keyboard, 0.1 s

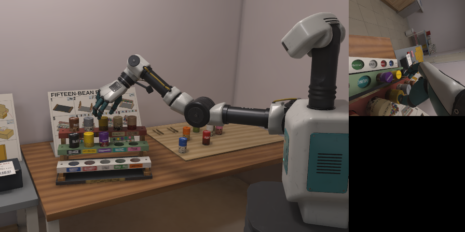R -259 373 1267, -39 88 27, -58 0 -82, 55, tips 15 12 124, 24 82 125, 6 82 125, -10 40 65, -22 39 59. Base. Camera 612, 1 28 96, 100 -4 0

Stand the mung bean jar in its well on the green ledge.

> r3 w2
